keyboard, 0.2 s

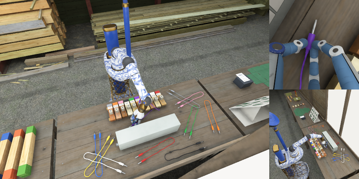R -35 1079 526, -40 88 -26, -39 10 92, 6, tips 0 -23 145, 6 -1 146, -4 2 145. Base. Camera 1092, -2 77 64, 100 3 0

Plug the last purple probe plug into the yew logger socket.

> z10 thumb 0 -2 2 index 3 1 3 middle -3 2 3
